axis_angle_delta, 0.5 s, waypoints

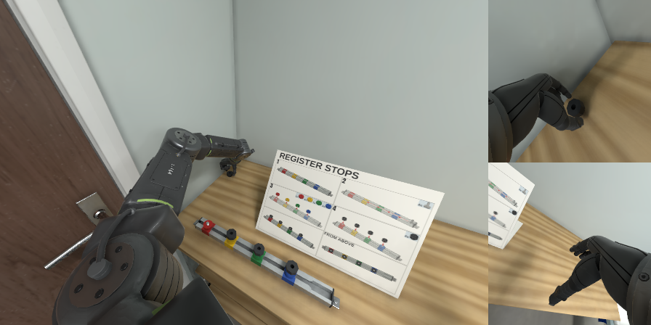R 436 -295 312, 0 0 -100, 100 0 0, 81, tips 13 -10 103, 18 89 104, 3 90 105, -11 90 102, -24 88 86. L 529 590 28, -1 0 -100, 4 -100 0, 28, tips 12 -11 104, 13 -67 105, 6 -36 62, -8 -33 56, -18 -33 50. Base. Camera 115 64 548, 58 59 -57, 71 -70 0

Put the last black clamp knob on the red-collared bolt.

right position: 0.0 0.0 0.0
left position: 0.0 -0.1 -0.7; rotation: -0.06 0.02 -1.00 0.6; gripper: 1.5; thumb: 0.0 -0.8 0.0; index: 0.0 1.0 0.0; middle: 0.0 0.0 -0.1; ring: 0.0 0.0 0.0; little: 0.0 0.0 0.0
base: 0.0 0.0 0.0
